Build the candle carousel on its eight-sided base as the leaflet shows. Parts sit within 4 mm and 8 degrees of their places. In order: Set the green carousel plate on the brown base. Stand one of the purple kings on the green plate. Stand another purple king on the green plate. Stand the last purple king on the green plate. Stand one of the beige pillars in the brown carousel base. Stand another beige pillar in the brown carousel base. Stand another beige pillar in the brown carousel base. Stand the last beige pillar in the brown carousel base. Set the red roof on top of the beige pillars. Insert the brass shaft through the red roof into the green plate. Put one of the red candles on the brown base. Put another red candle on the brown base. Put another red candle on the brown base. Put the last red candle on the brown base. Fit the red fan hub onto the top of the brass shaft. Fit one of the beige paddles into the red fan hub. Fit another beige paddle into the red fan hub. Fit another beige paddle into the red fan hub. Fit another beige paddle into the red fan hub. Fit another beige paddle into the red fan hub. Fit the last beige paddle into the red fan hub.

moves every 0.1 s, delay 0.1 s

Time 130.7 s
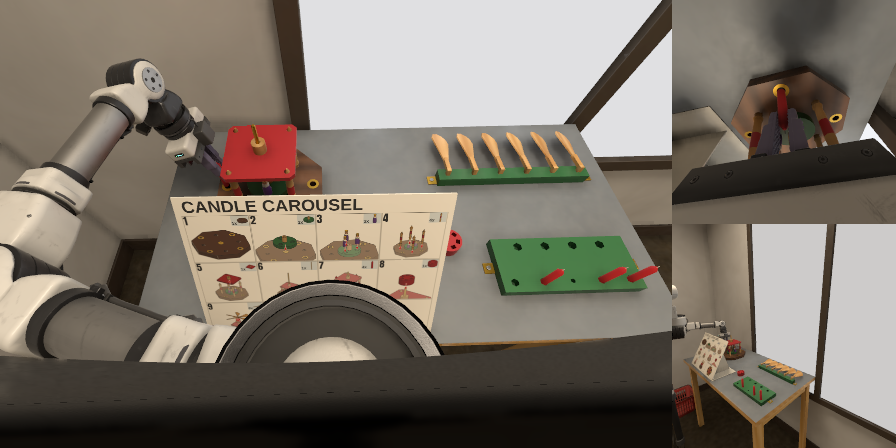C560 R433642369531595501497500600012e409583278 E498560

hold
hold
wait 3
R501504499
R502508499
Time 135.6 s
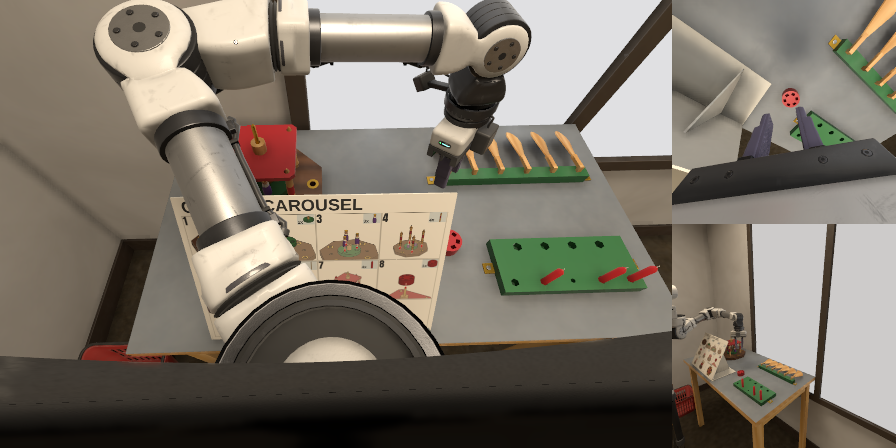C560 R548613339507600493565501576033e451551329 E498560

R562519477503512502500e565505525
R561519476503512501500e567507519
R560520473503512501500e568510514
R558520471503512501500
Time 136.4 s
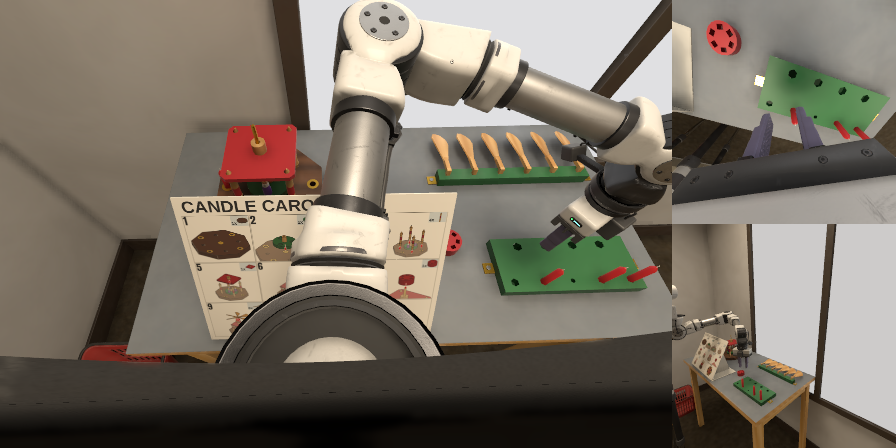C560 R596631315499600500585501553033e507556341 E498560

R519515480500501499500
R510513487
R503507494
hold
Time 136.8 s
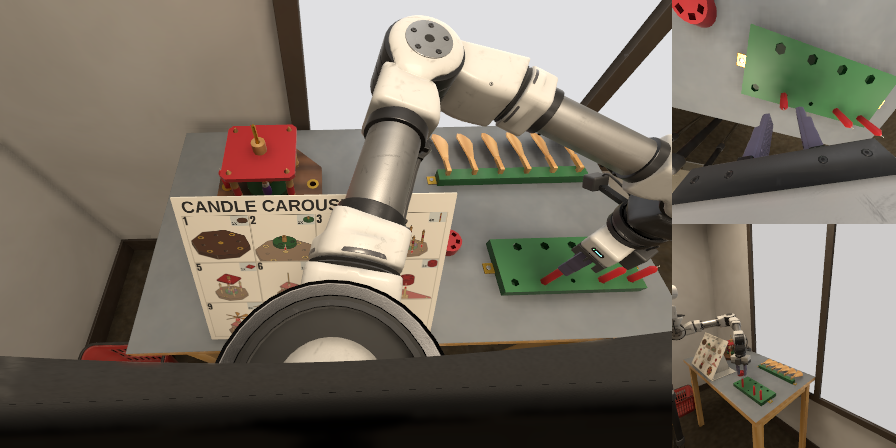C560 R602636308500600500585500552033e519560339 E498560

hold
R500500500
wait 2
R500507502
R499515503
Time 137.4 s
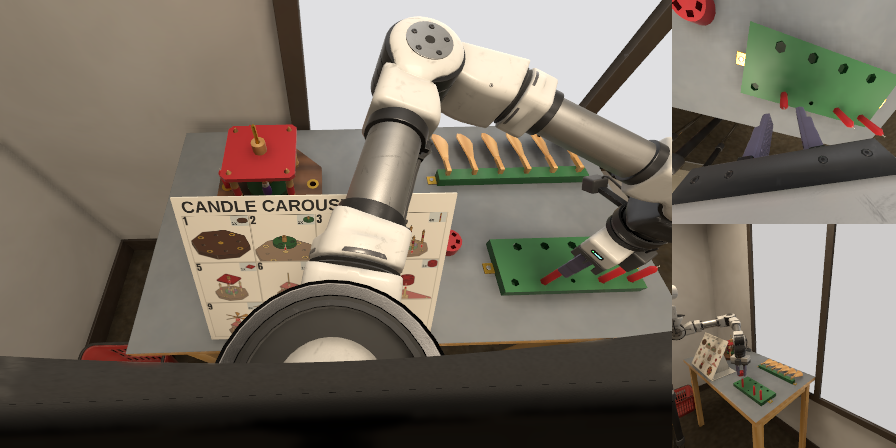C560 R602637307500600500585500553033e519560339 E498560

R499521502
R500522501
R500519501
R500514500500500500466
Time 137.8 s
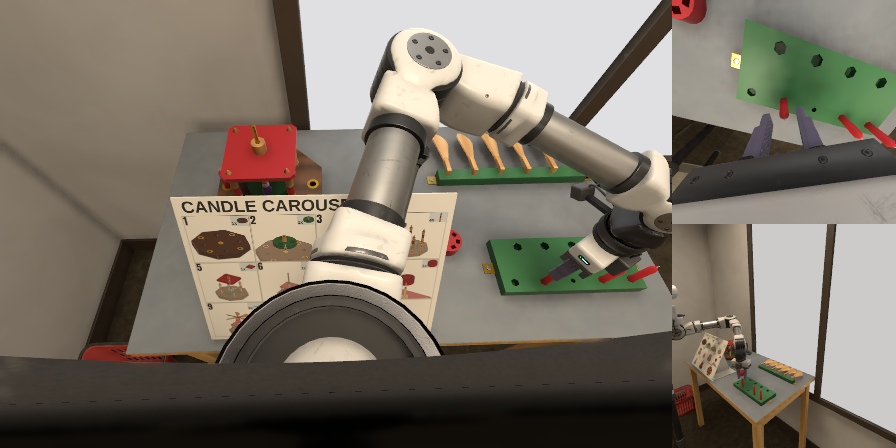C560 R602643308500600500585500552033e520564340 E498560

R500508500
hold
hold
hold
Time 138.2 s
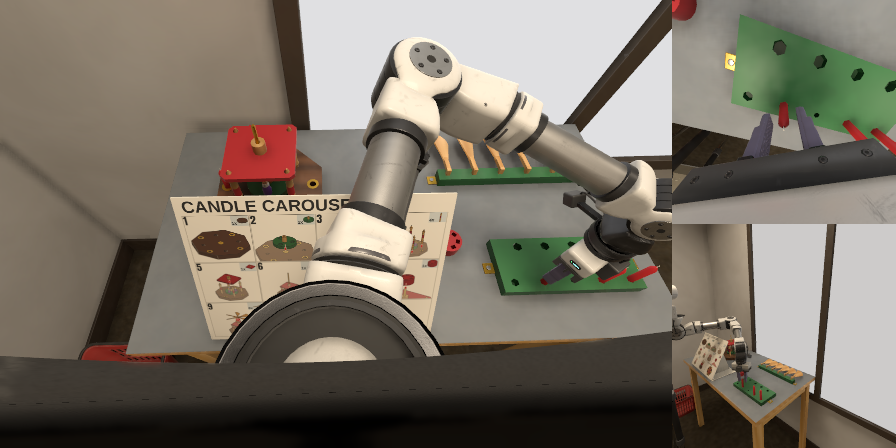C560 R602649308500600500585500553030e521566340 E498560

hold
hold
hold
R500488500
R499478500
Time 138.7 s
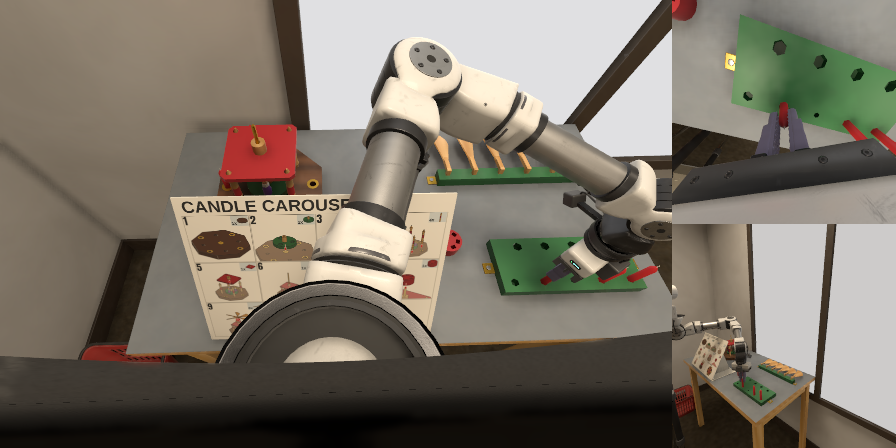C560 R602648308500600500585500552012e521566340 E498560

R496475502
R492479505
R479484516
R466488526
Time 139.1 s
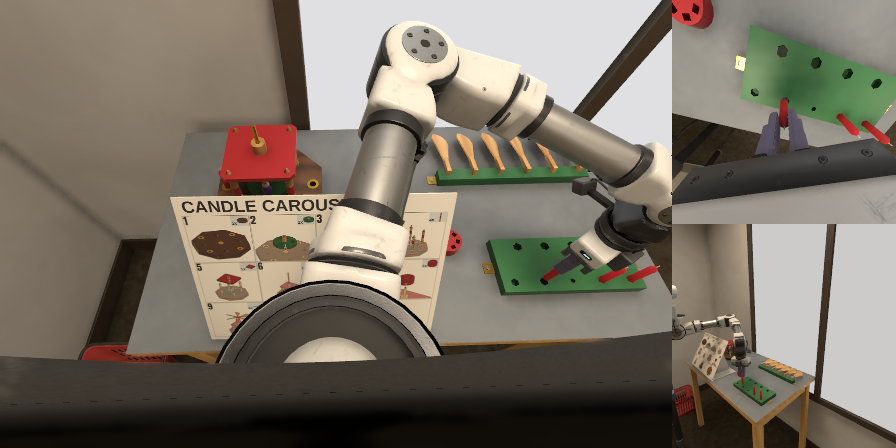C560 R601639309500600500585500552012e518561340 E498560

R455491537
R451494543
R449497546
R449499546
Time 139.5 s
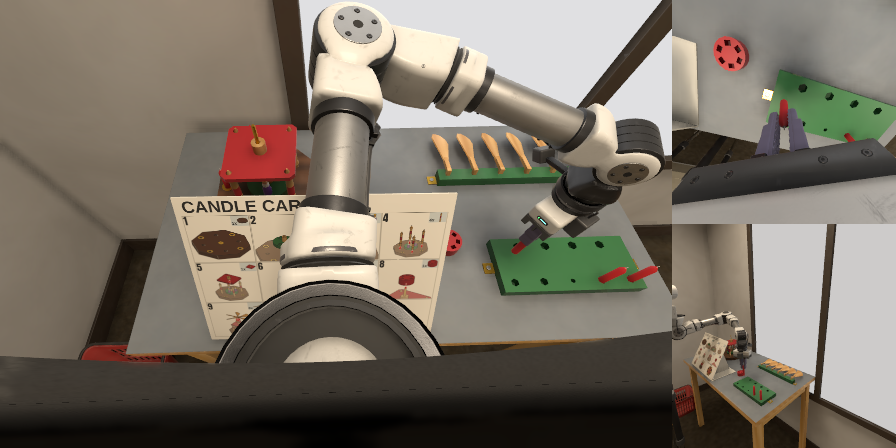C560 R584635323501600500585500552012e497557342 E498560

R450500547e448501493
R450500547500499501500e452503491
R450500547500498501500
R450500546501495501500
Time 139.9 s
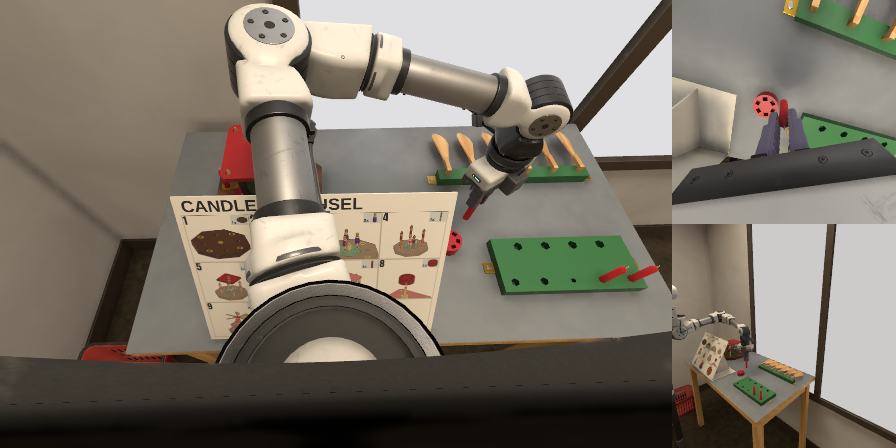C560 R563634343500600499585500553012e474557339 E498560

R449501546501486500500
R449500546500478500500
R448498545500474500500
R447497543500473500500
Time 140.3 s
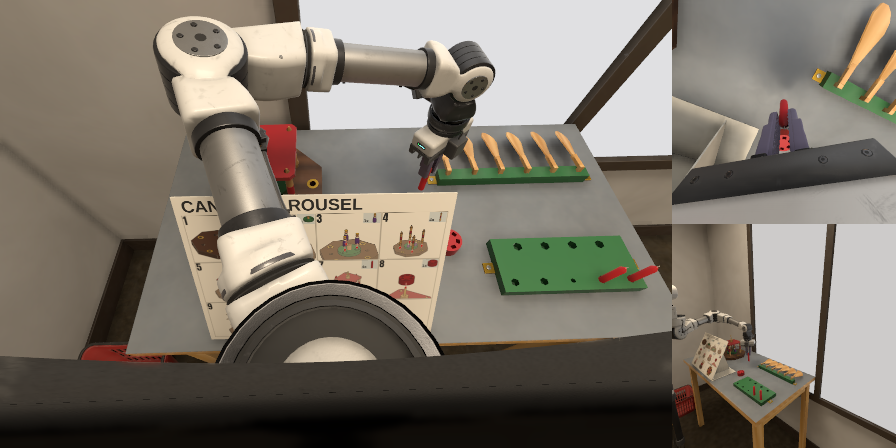C560 R542635363501600500574500567012e458557334 E498560

R446497541501473500500
R445496540501473501500
R443494538500474501500
R441493535500474500500
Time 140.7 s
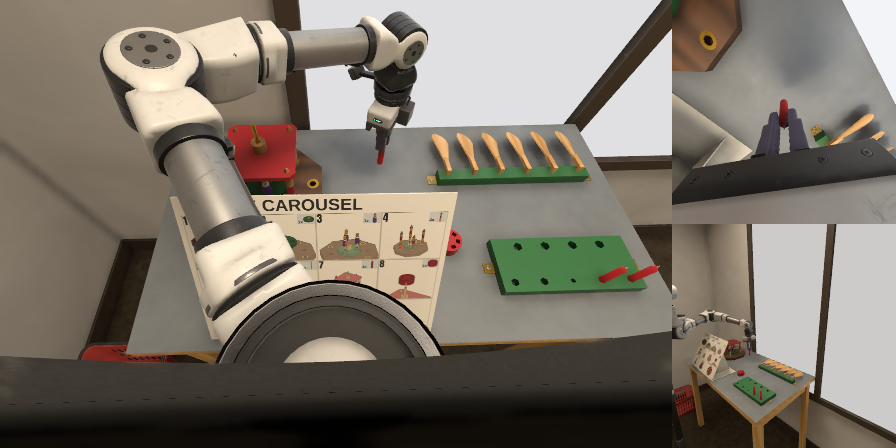C560 R519634380500600500542500591012e448557328 E498560

R440493531501473500500
R438492527501475500500
R436493521500482500500
R434495515500490500500
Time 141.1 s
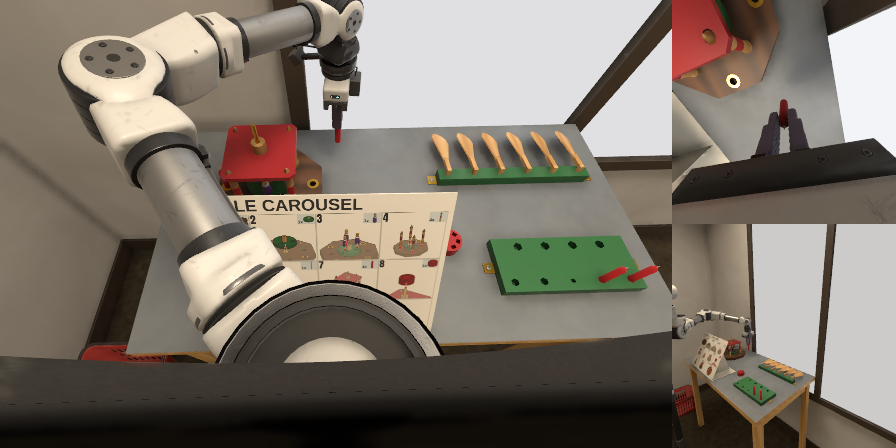C560 R494631394500600500506500600012e440556323 E498560

R435502508e479507483
R439510501e478510481
R452519495500500501500e481512483
R465524493
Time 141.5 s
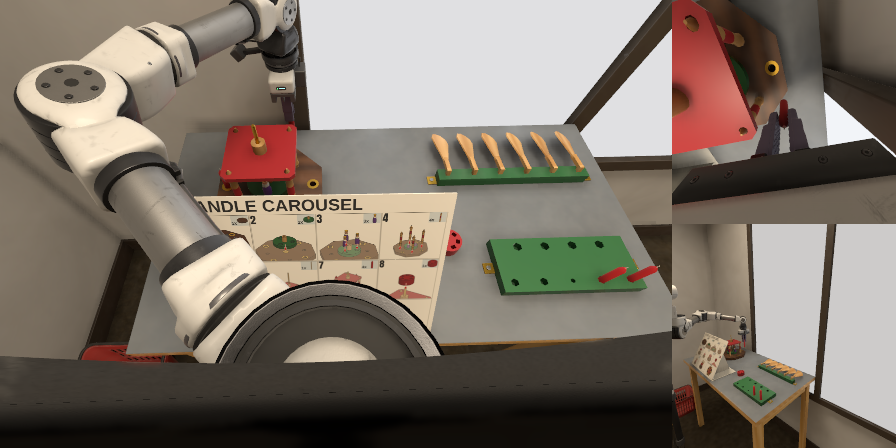C560 R470631398501600500497500600012e432558315 E498560

R480522494
R489516496
R496509497
hold
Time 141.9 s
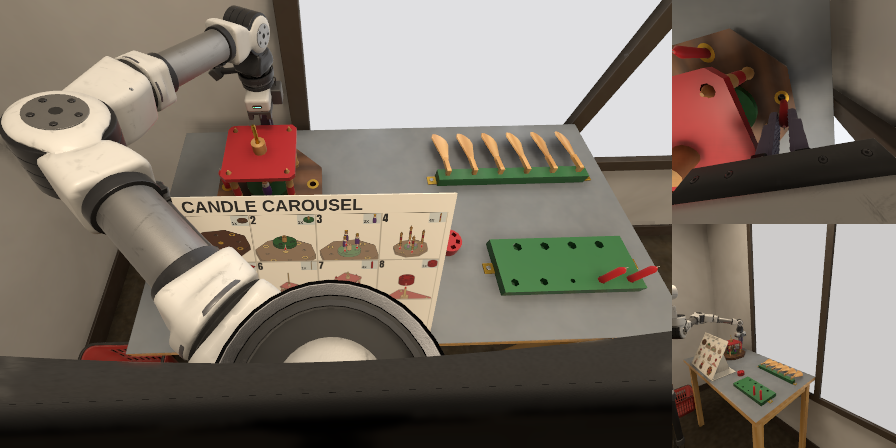C560 R457640395500600500497500600012e427563312 E498560

R500500500
hold
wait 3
R500503499
R499507499
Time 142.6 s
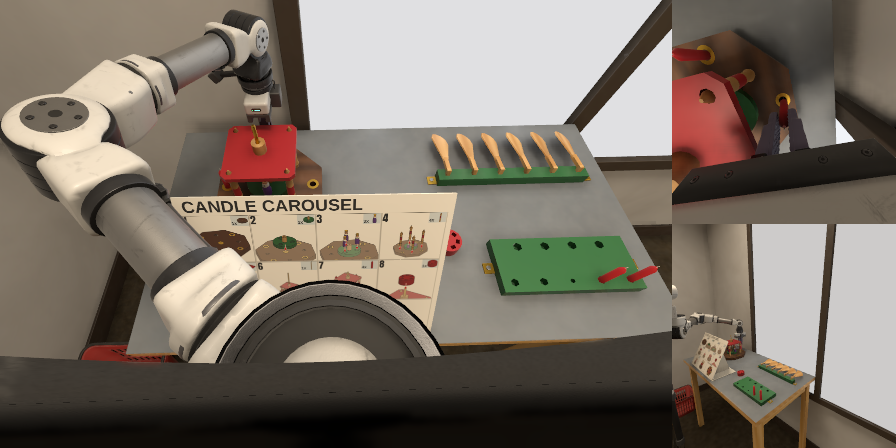C560 R457641395500600500497500600012e427563311 E498560

R499508499
R500507500
R500507500
R500509500
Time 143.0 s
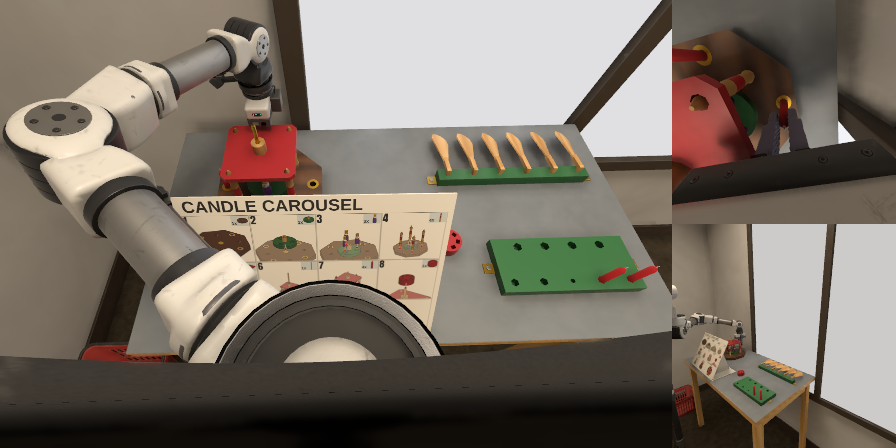C560 R457644395500600500497500600012e427565311 E498560

R500512500
R500512501
R500506500
hold
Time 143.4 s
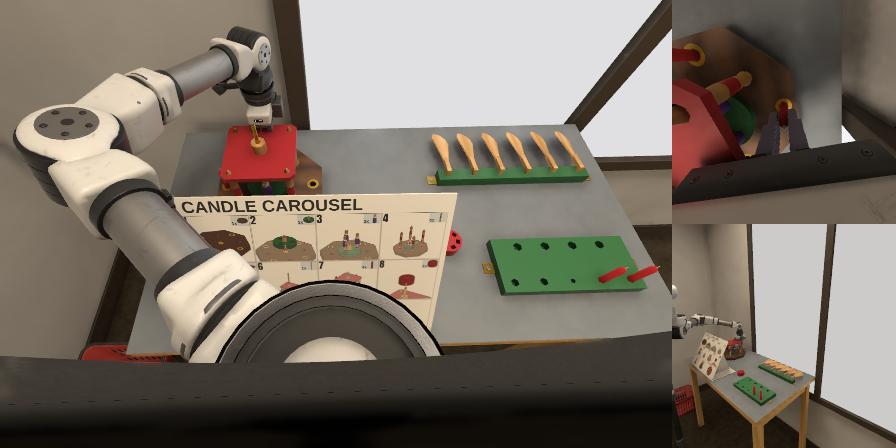C560 R457648394500600499497501600012e427567312 E498560

hold
R500500500500500500510
R500500500500500500506
hold
hold
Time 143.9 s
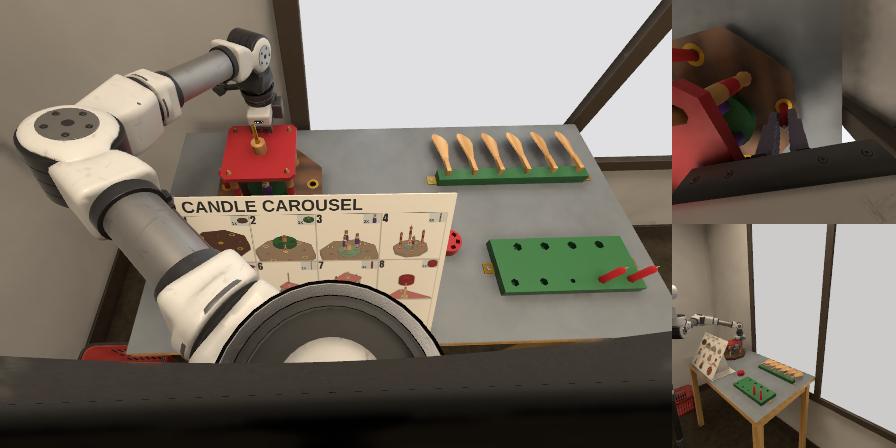C560 R457649394500600500497500600012e427567312 E498560

hold
hold
hold
hold
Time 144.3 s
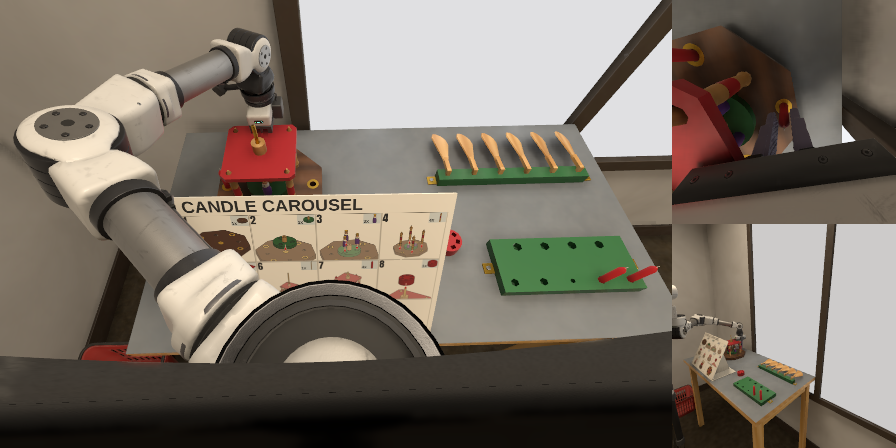C560 R457649394500600500497500600018e427567312 E498560

hold
hold
hold
R500490500
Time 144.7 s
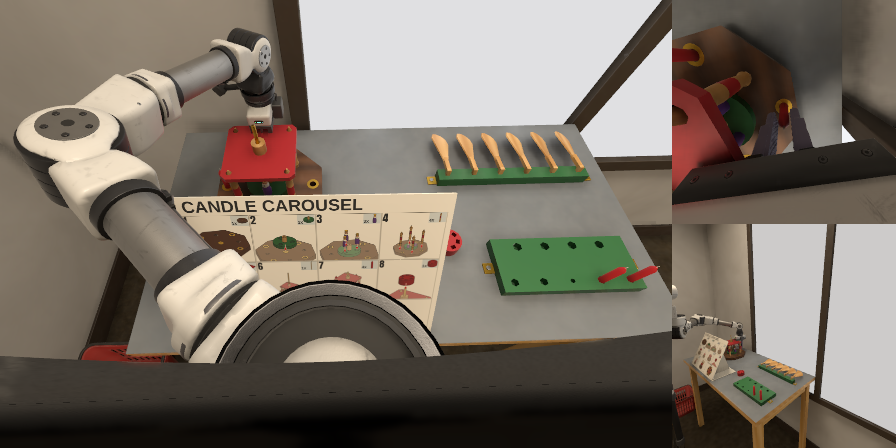C560 R457649394500600500497500600018e427567312 E498560

R500481500
R501476501
R502476502
R504474503
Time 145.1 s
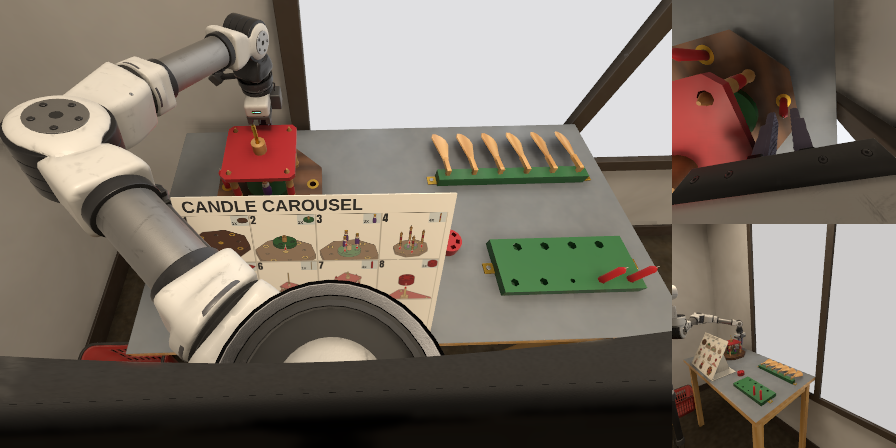C560 R457641395500600500497500600018e427564311 E498560

R509471505
R521467506
R534466506500500500515
R549475502
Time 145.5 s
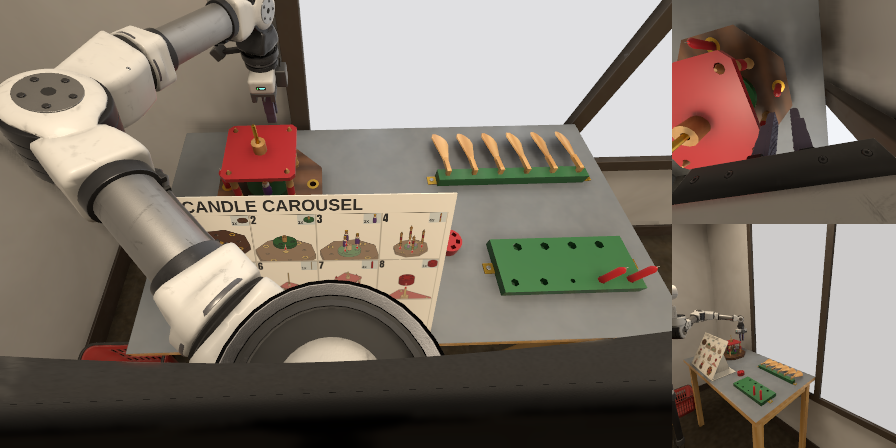C560 R463628397500600500497500600018e429558313 E498560

R559486497
R564497490
R564503484
R563508479
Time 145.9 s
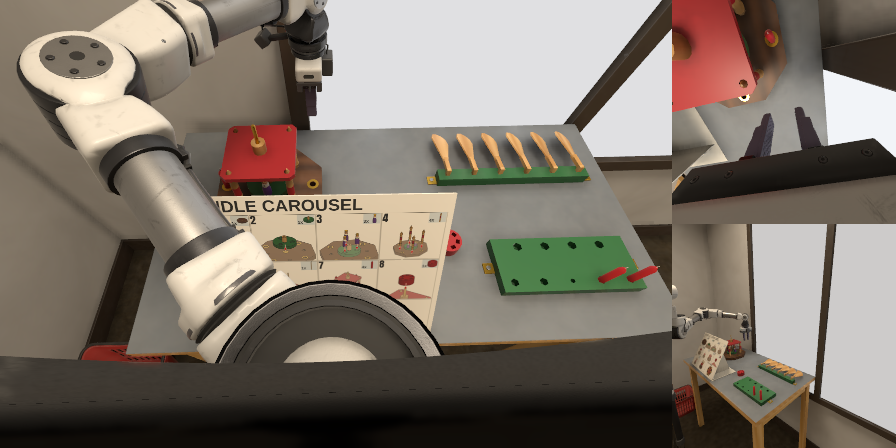C560 R484623395500600500497500600031e437552319 E498560

R561510476
R559510472500502499500
R558509469500504499500e518502513
R557509467500510500500e520504514
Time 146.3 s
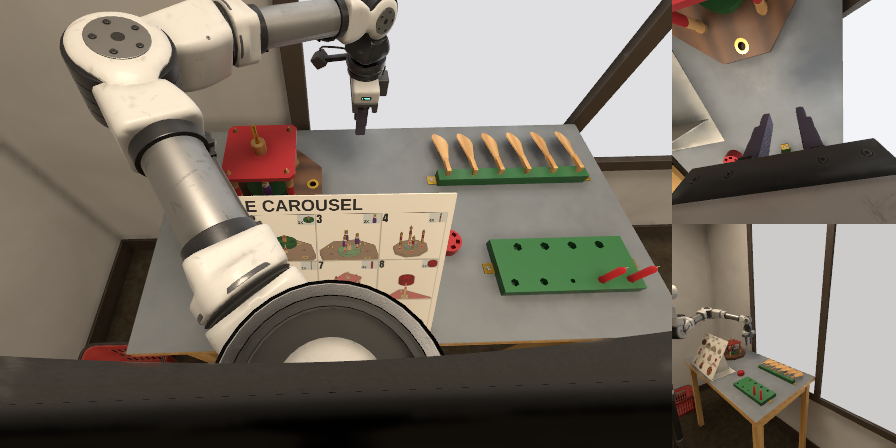C560 R509627385500600500498500600033e445551324 E498560

R557509466500516500500
R556508464500520500500
R555507463499521500500
R554506462499521500500
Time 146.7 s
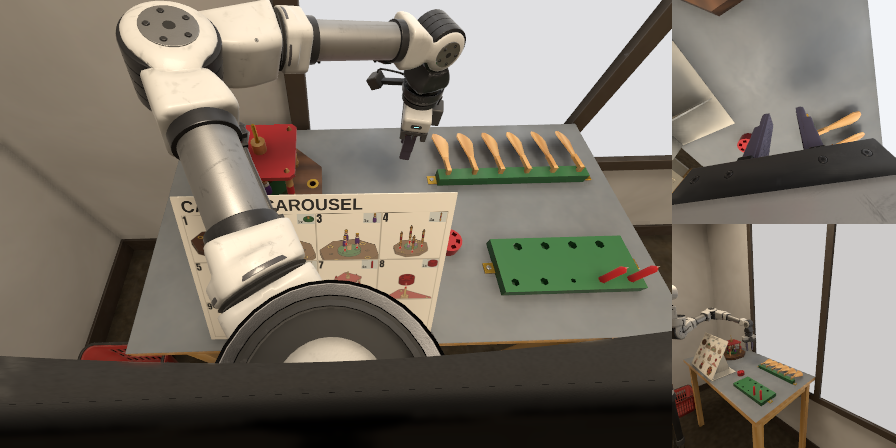C560 R536630369499600500522500598033e454552331 E498560

R554506462500521499500
R554505461500521499500
R554504461500520500500
R554502461500520500500
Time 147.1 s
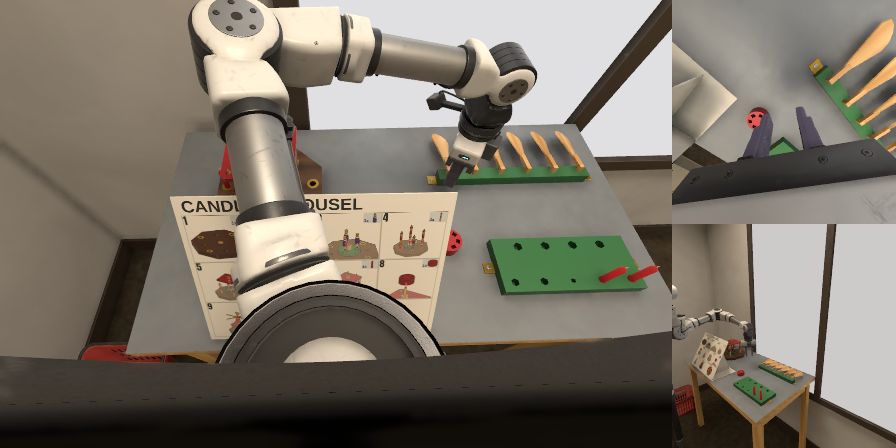C560 R559632353500600500550500587033e469553337 E498560

R554502461500520500500
R554501461499516500500
R555501462499511499500
R556500463500505499500
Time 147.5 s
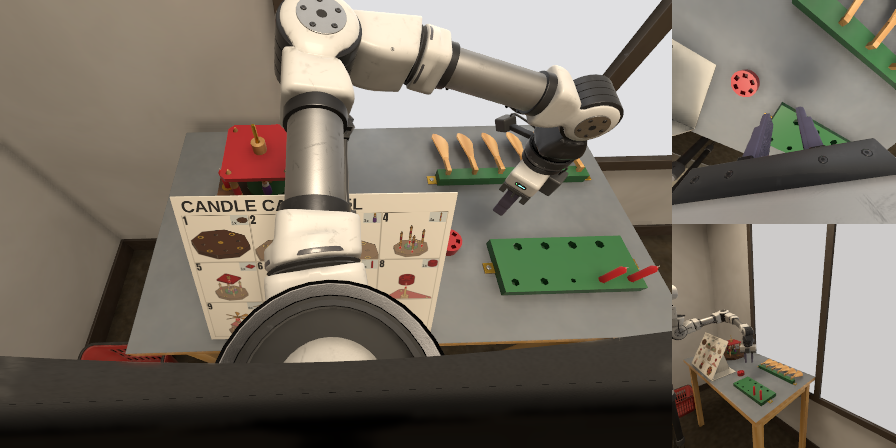C560 R581633336499600500570501571033e490555341 E498560

R556500463
R557500464
R558500467e559509488
R557500470500500499500
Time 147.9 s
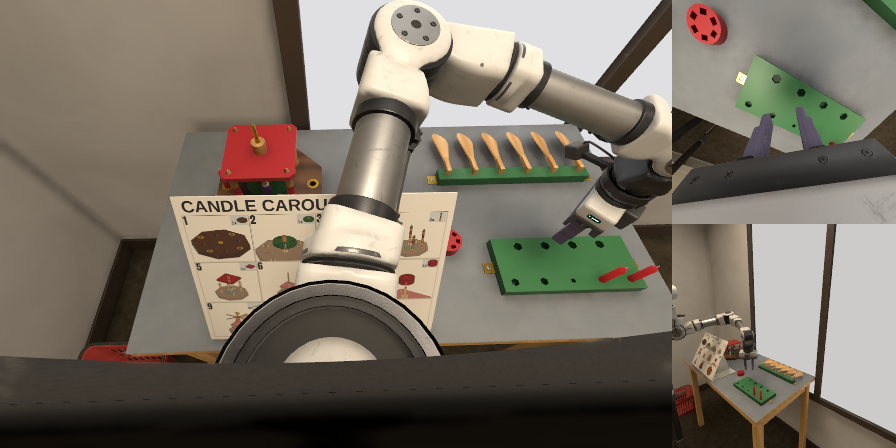C560 R605633321499600500572501569033e515556340 E498560

R555501473
R548503479
R539504485
R527506492
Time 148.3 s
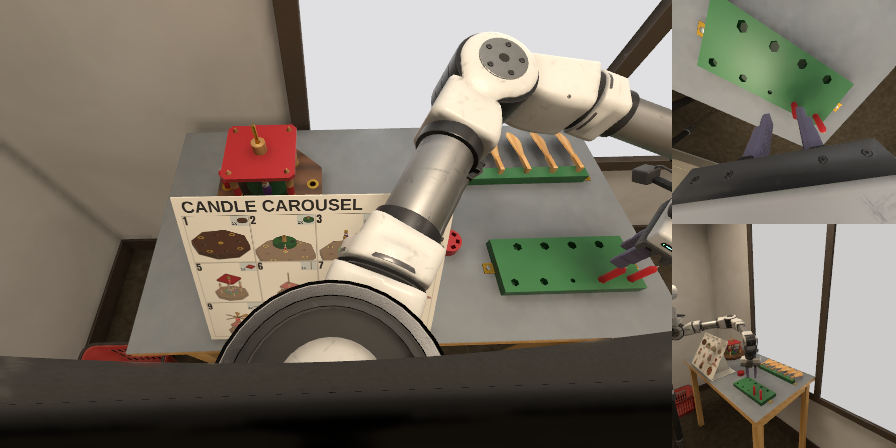C560 R626634311499600500572501569033e537560332 E498560

R517507496
R508505499
hold
hold
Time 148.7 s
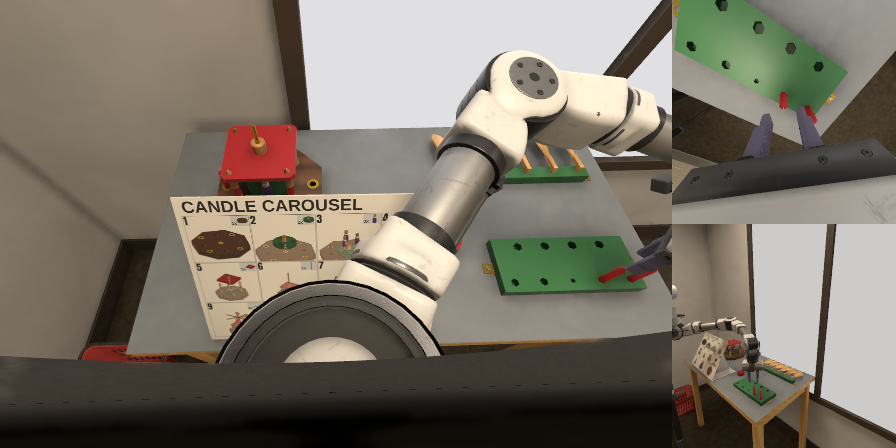C560 R632637309500600500572500569033e545563328 E498560

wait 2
R500508500
R499516500
R499522500
R500524501
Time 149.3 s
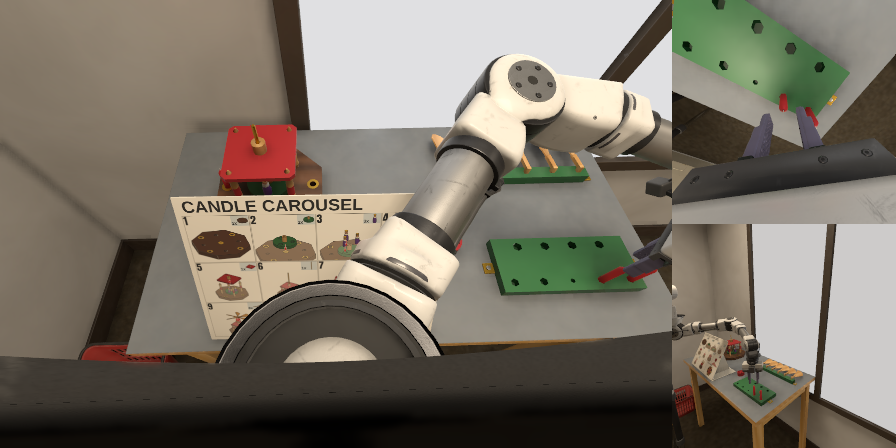C560 R632640309500600500572500569033e545564328 E498560

R500521501
R500516500500500500466
R500508500
hold
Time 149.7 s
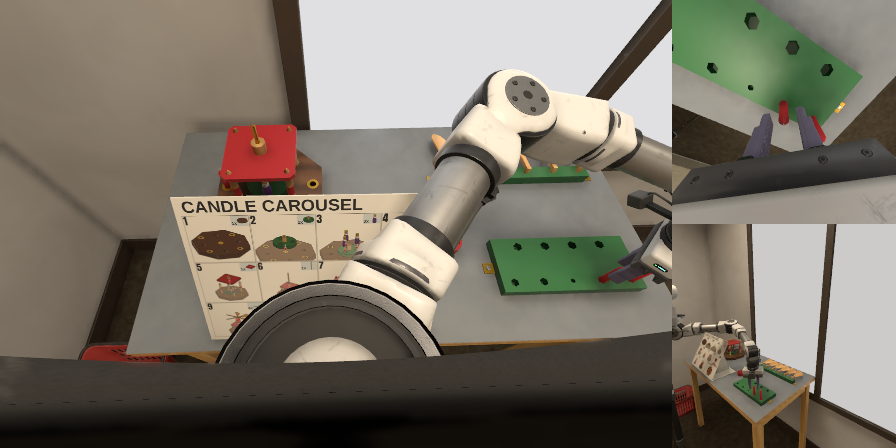C560 R632649309500600500572500569033e546569328 E498560

hold
R500500500
hold
hold
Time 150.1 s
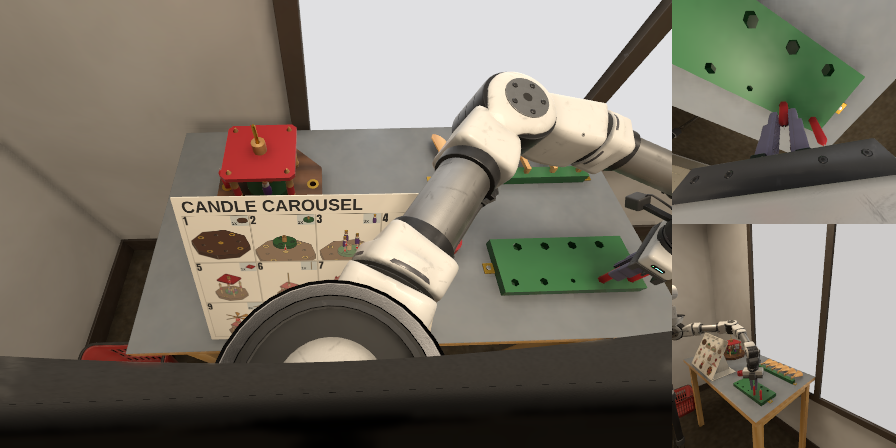C560 R632649309500600500572500569013e546569328 E498560

hold
R500489500
R499478500
R496475502
R490480504
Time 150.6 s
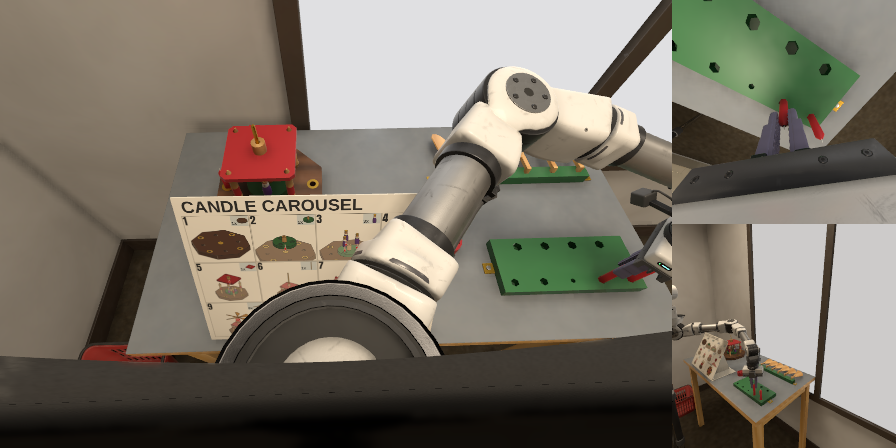C560 R632646309500600500572500569012e545567328 E498560

R476483512
R461483520
R449484526
R443486529
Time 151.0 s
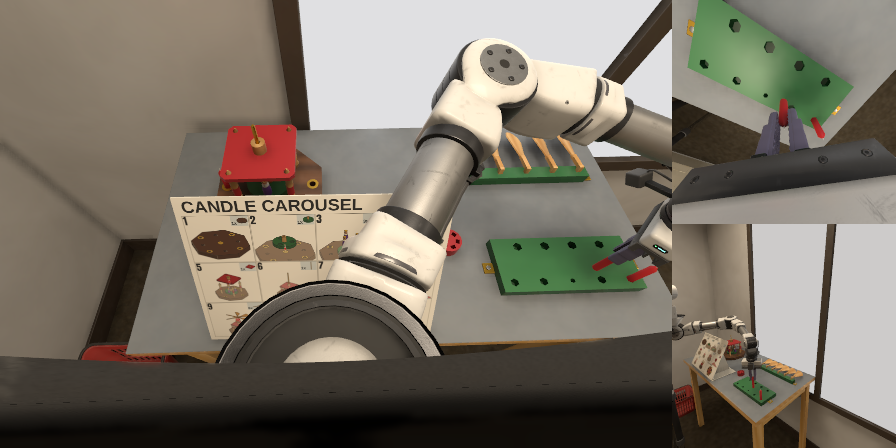C560 R625638313500600500572500569012e535561333 E498560

R440488530
R438490530
R437491530e437492508
R437493530e435496504
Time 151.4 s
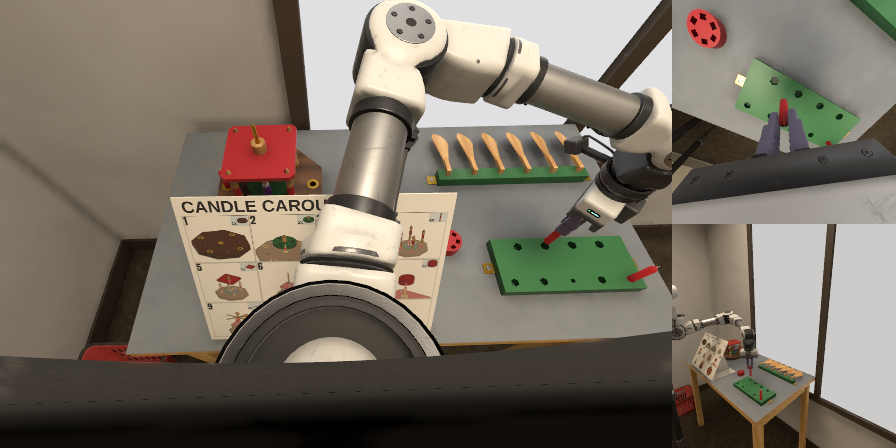C560 R598631326501600500572499569012e510555340 E498560

R437495529500497501500
R436497527500493501500
R436498526500489501500
R436499525499487501500
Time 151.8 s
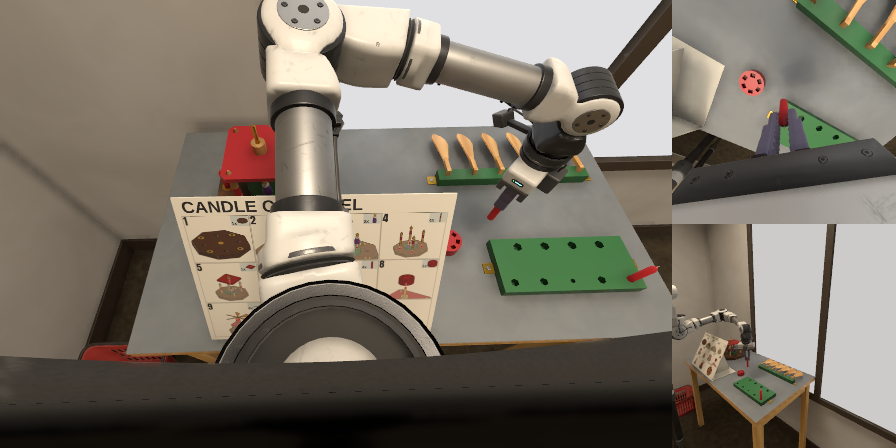C560 R572629338501600500569499573012e483553340 E498560

R435501523499486501500
R435502521500486501500
R434503518500486500500
R433504514500486500500e446500468
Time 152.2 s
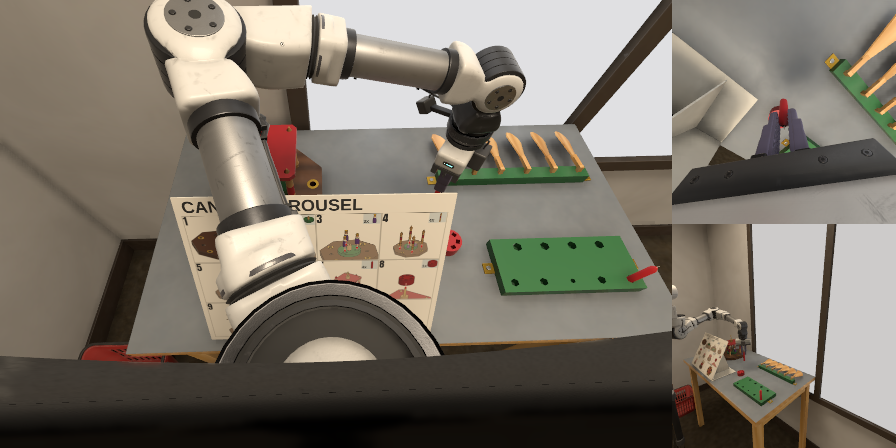C560 R545629348500600500553500585012e458551332 E498560

R431504509500486501500e448501464
R431503504500486501500
R432499496500487501500
R434494489500487500500
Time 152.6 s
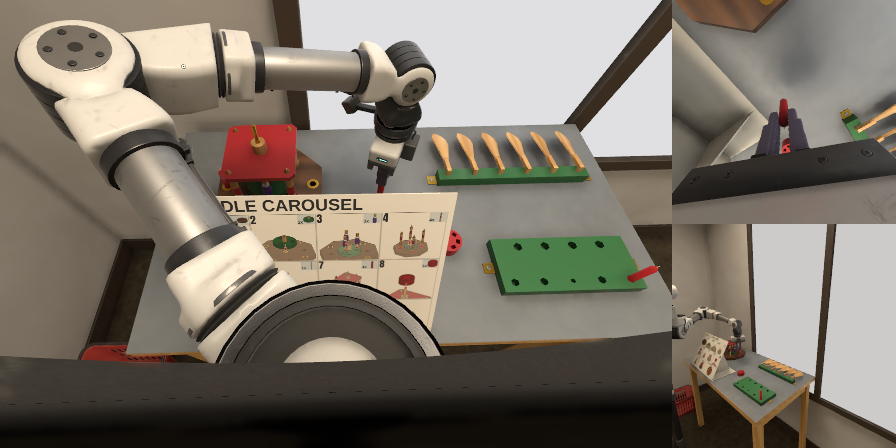C560 R520630352500600500537500593012e436550317 E498560

R436488483500486500500
R437486479499486500500
R437489481499486501500e471494439
R438497485499487501500
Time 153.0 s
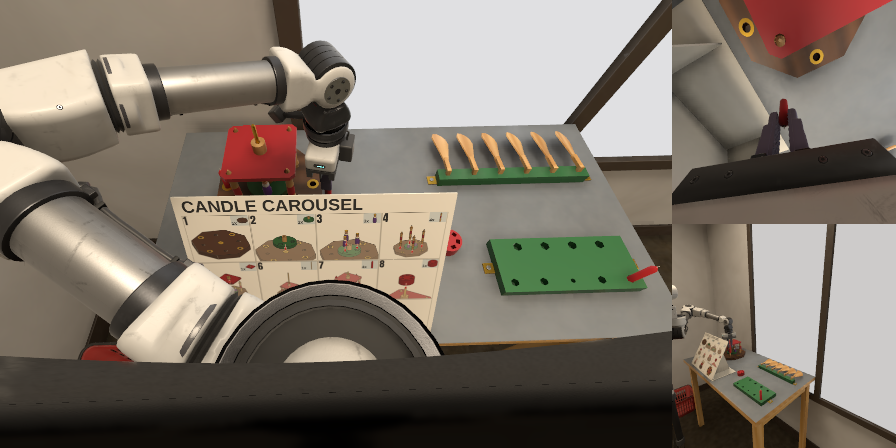C560 R490626346501600500516499599012e419546293 E498560

R444513492499489500500
R452527498500491500500
R464533502500494501500
R475531503
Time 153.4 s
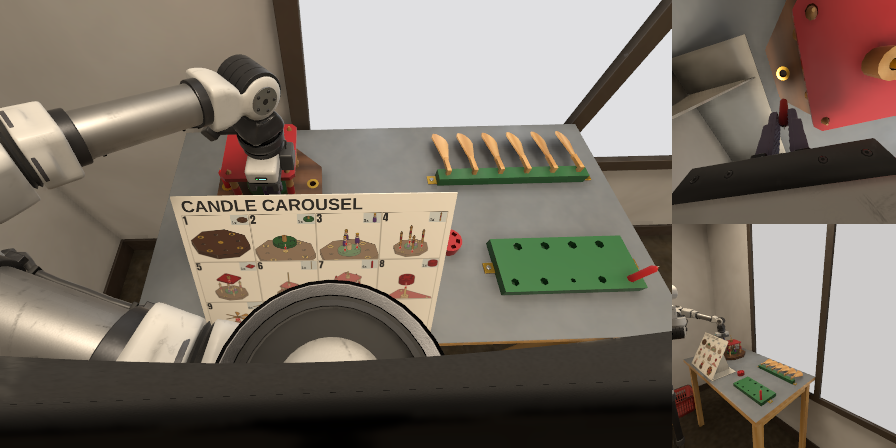C560 R468628342501600500501500600012e411549274 E498560

R485525503
R491518502
R496509501
R499503501
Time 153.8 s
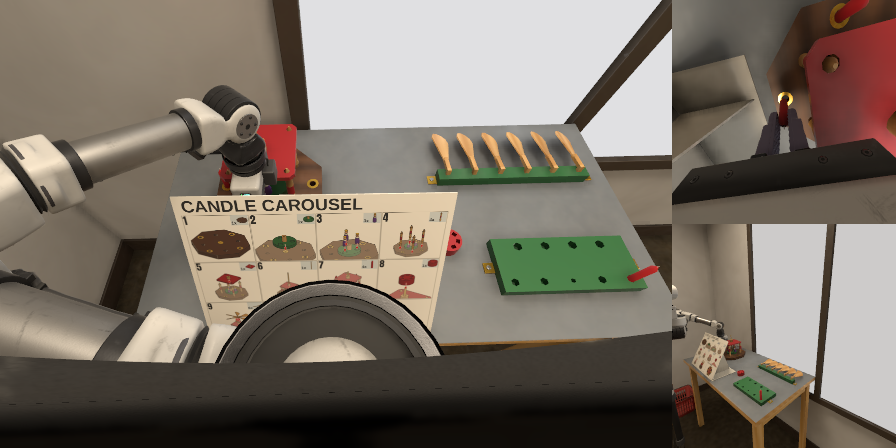C560 R459641343500600499497501600012e409554273 E498560

hold
R500500500
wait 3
R500502501
R501504502
